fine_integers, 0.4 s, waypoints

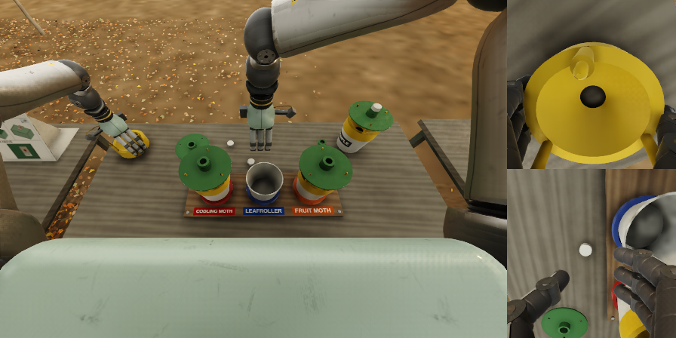R 491 -19 183, -1 0 -100, -100 -2 1, 48, tips 0 -33 145, 23 32 147, 0 32 147, -23 32 146. L 593 542 37, 0 -1 -100, 62 79 0, 126, tips 0 79 143, 23 -65 147, 0 -69 147, -23 -64 147. Base. Head 0 60. Camera 122 2 626, 50 0 -87, 0 -100 0
49119,-1922,18267,22422,-21905,-23,4759,0,-3330,14512,2303,3165,14668,0,3198,14679,-2303,3201,14649,59252,54185,3684,10225,29676,-69,12610,0,7874,14338,2303,-6462,14667,0,-6880,14679,-2303,-6448,14707,0,0,0,-10,10484

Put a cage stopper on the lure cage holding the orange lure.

50719,1140,6845,25109,-18954,-25,4807,0,-3402,14524,2303,3160,14675,0,3214,14675,-2303,3236,14655,59252,54185,3632,10231,29692,-89,11458,0,6974,14738,2303,-5719,14855,0,-6169,14824,-2303,-5771,14871,9,0,0,-15,10482
